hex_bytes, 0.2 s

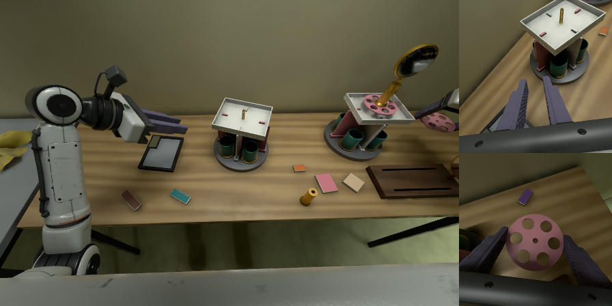R 664 426 432, 28 83 48, 87 0 -50, 93. L -141 379 365, 56 68 48, 64 1 -76, 26. Base. Camera 560, 0 81 58, 100 0 0

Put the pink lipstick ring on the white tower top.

84B74F5DC7F67F181C579800800800800800800CB0800800800
